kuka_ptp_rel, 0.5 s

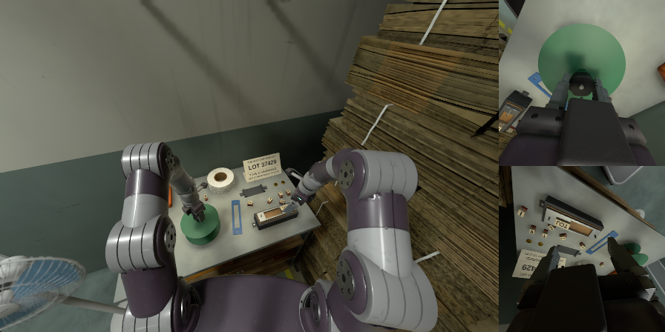R joints 7 7 38 97 26 35 93, 439 -179 242, 13 24 -96, -85 53 2, 94. L joints 10 34 19 106 0 21 134, 423 251 141, 0 0 -100, 59 81 0, 45. Torso joints 863. Base. Camera 24 2 862, 72 1 -70, 1 -100 0

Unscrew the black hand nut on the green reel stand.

R: PTP_REL {A1 0.00, A2 -0.05, A3 0.01, A4 0.05, A5 0.01, A6 -0.02, A7 -0.01}
L: PTP_REL {A1 0.17, A2 -0.38, A3 0.47, A4 -0.03, A5 0.71, A6 -0.21, A7 26.49}
L: GRIP(35.2)
